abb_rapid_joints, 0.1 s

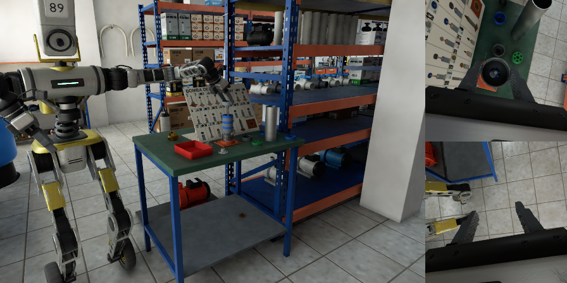R joints 70 58 -62 117 -80 78 -29, 399 -141 175, 4 50 -86, 100 -9 0, 68. L joints 85 94 -75 98 -125 98 85, 343 639 218, 5 59 -81, 100 -7 0, 52. Torso joints 340. Base. Camera 1325 -263 426, -74 60 -30, 64 77 -2
T_ROB_R: MoveAbsJ [70.4,57.8,-61.9,116.7,-79.5,78.2,-28.9], vmax, fine, tool0;
T_ROB_R: g_MoveTo 68.5;
T_ROB_L: MoveAbsJ [84.6,93.9,-74.9,98.4,-124.6,97.9,84.8], vmax, fine, tool0;
T_ROB_L: g_MoveTo 52.2;
Set_torso [339.6];
Set_base [0.0,0.0,0.0];

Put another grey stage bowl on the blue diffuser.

T_ROB_L: MoveAbsJ [81.0,94.8,-78.0,99.3,-124.8,92.4,88.7], vmax, fine, tool0;
T_ROB_L: g_MoveTo 48.7;
